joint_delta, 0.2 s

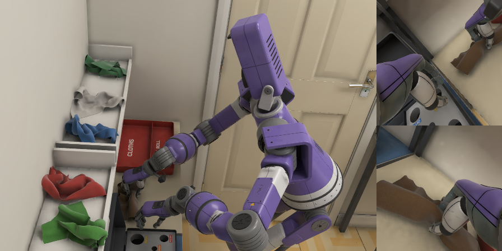R joints 64 13 -54 92 1 -74 53, 565 4 18, 11 0 -99, 99 4 11, 14, tips 16 20 125, 22 50 126, 4 49 127, -12 49 122. L joints 106 68 -107 126 20 -47 76, 479 205 83, 13 -3 -99, -96 23 -14, 27, tips 15 -26 124, 21 -68 125, 4 -68 125, -13 -68 122. Torso joints 376. Base. Camera 472 1266 1305, -7 -80 -59, -100 1 9

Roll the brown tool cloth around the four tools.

R497501498496497505501486t499510499i499496499m500497499r500499500 L500499500499501500500501t500500500i500500500m500500500r500500500 B500500500
